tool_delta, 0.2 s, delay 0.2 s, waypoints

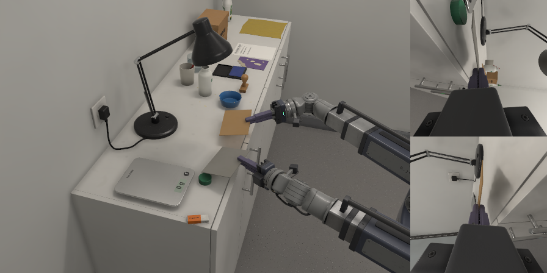R 163 814 1129, -96 19 -21, 19 98 2, 1. L 120 817 913, -57 21 80, -19 -97 12, 1. Camera 1725, 0 62 79, 100 0 0

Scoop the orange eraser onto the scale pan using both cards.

R437477576506480471499 L555496448502477504499
